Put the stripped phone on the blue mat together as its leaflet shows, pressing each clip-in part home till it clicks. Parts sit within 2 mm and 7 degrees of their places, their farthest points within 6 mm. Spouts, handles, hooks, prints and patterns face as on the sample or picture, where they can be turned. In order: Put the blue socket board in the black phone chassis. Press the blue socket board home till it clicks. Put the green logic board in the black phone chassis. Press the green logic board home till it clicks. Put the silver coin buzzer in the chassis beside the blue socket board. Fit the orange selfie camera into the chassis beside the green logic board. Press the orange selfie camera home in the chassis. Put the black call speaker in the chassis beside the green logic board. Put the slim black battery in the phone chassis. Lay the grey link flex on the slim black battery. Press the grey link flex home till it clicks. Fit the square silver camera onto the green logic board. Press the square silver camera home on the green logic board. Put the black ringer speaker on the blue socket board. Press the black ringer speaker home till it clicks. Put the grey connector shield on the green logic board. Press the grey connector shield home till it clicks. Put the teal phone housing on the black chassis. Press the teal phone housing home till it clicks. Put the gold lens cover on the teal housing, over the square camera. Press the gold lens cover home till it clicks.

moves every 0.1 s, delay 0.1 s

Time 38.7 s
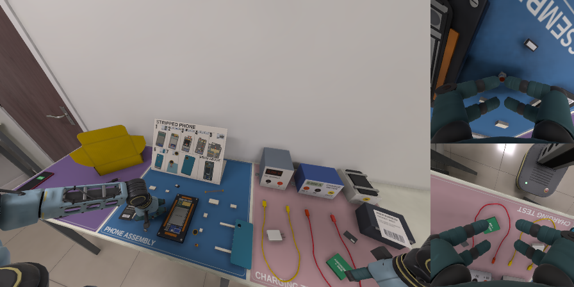C538 R597630272500600500400500493036t519474610i519526610m481526611r481474610e623556202 L429661335494598516406500466003t519509609i519490609m481490609r481510609e383568283

Lt500501500i500499500m500505500r500495500
Lt500499500i500501500m500500499r500500499
Lt500497499i500504498m500502498r500498498
L500499499t500496498i500505497m500503497r500497497
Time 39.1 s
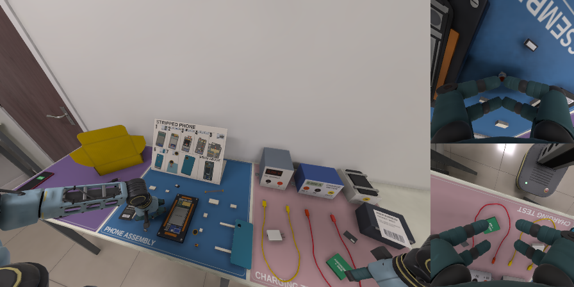C538 R597630272500600500400500493036t519474610i519526610m481526611r481474610e623556202 L429661335494599516406500466002t519508609i519490609m481493609r481507608e383568283

L501494499500501500500m500503498r500497498
L503487497500503500500
L514473492500511500500
L529462484500522500500
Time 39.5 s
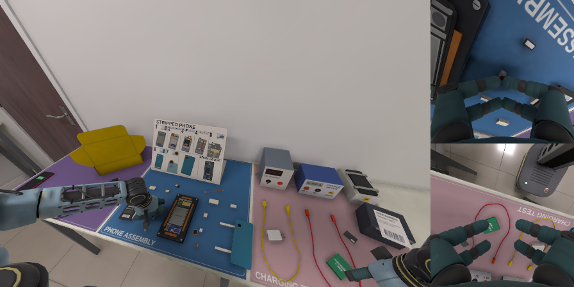C538 R597630272500600500400500493036t519474610i519526610m481526611r481474610e623556202 L431658335495599516405500469001t519508609i519490609m481493608r481506608e382566282

L546465476500534500500t500498499i500504498m500501499r500499499
L556476471500542500500
L553496473500540500500m500502499r500498499e510507517
L541513478500532500500t500497498i500505497
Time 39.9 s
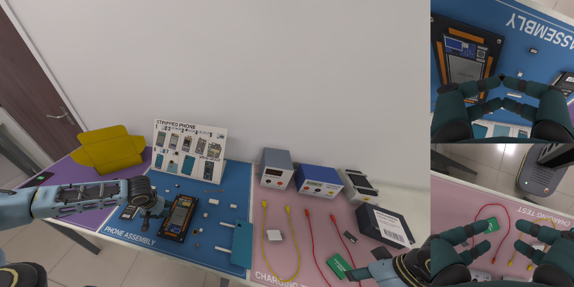C538 R597630272500600500400500493036t519474610i519526610m481526611r481474610e623556202 L445650328501598517400500506001t519508609i519490609m481493608r481507608e383566284

L525520486500520500500
L512520492i500504497m500501499r500499499
L504513495
L501507497t500498498i500503498
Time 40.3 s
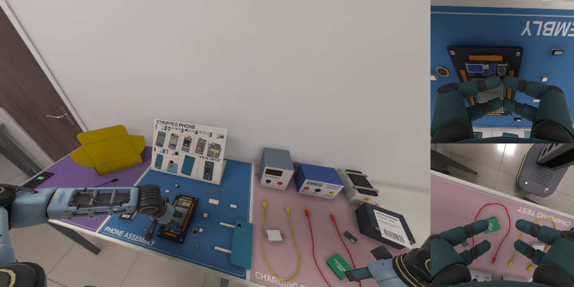C538 R597630272500600500400500493036t519474610i519526610m481526611r481474610e623556202 L452656324504599517403500523001t519508609i519490609m481493608r481507608e386569287

Lt500498499
Lr500499500
hold
hold
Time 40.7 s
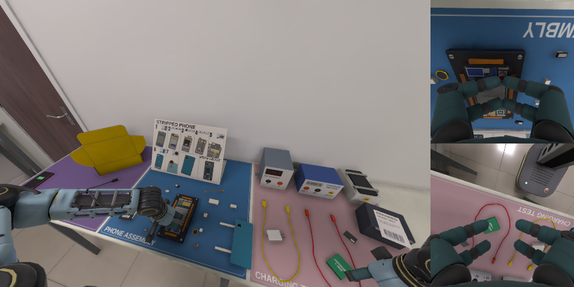C538 R597630272500600500400500493036t519474610i519526610m481526611r481474610e623556202 L452656324504598517403500523001t519508609i519490609m481493608r481507608e386569288

L499502500
L499505501
L499507501
L499507500
